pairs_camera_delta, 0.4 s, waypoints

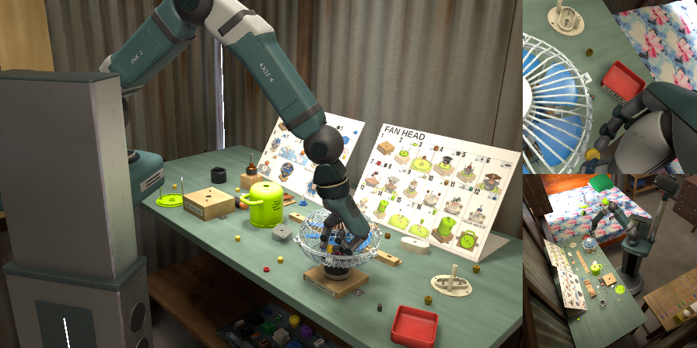R 156 161 974, -30 80 53, 81 50 -30, 8, tips 19 17 125, 21 42 117, 5 40 64. Base. Camera 615, 0 -94 -33

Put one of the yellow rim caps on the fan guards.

position x=+0 y=+4 z=+1 rotation rx=+0.1 ry=+0.0 rz=-0.1 grip=-4 thumb thumb_x=+0 thumb_y=+3 thumb_z=+0 index index_x=+0 index_y=-2 index_z=-1 middle middle_x=+0 middle_y=+0 middle_z=+0 | base forward=+0 left=+0 turn_left=+0.0
